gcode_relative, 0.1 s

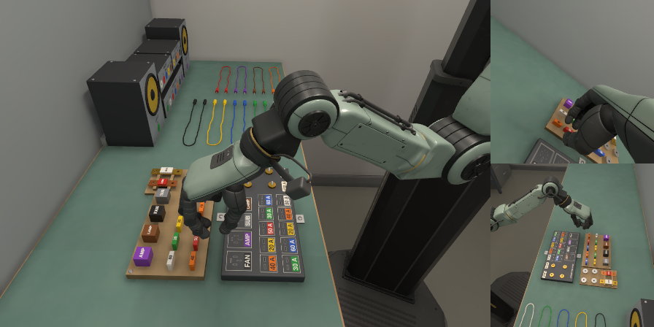R 418 -454 122, 1 -1 -100, 37 -93 2, 15, tips 19 39 148, 30 73 150, 8 73 150, -13 49 80. Base. Camera 692 -286 525, -72 -29 -63, -39 92 2

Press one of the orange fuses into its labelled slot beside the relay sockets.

G91 G1 X6.3 Y-7.7 Z-11.8 A0.0 B0.0 C0.0 S15.4
